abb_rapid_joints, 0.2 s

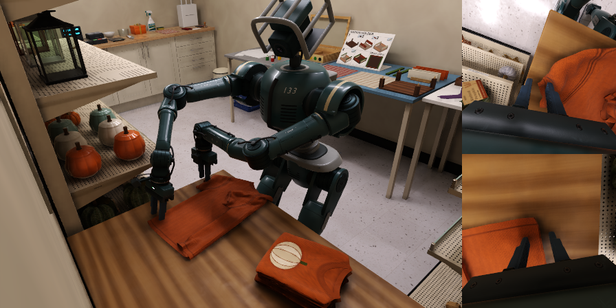R joints 90 23 -115 74 -95 56 51, 589 -132 822, 26 2 -97, 9 -100 0, 39. L joints 67 -22 -92 70 62 -90 -83, 328 -208 824, 9 0 -100, -7 100 -1, 27. Torso joints 376. Base. Camera 935 746 1551, -54 -69 -49, -76 64 -6
T_ROB_R: MoveAbsJ [90.2,23.1,-115.3,74.3,-95.2,55.5,51.0], vmax, fine, tool0;
T_ROB_R: g_MoveTo 38.7;
T_ROB_L: MoveAbsJ [66.9,-22.4,-91.7,70.2,62.3,-89.8,-82.9], vmax, fine, tool0;
T_ROB_L: g_MoveTo 27.2;
Set_torso [376.2];
Set_base [0.0,0.0,0.0];

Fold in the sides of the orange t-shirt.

T_ROB_R: MoveAbsJ [90.0,23.0,-115.4,74.1,-95.3,55.4,50.9], vmax, fine, tool0;
T_ROB_L: MoveAbsJ [66.7,-21.9,-91.9,70.6,62.2,-89.7,-82.8], vmax, fine, tool0;
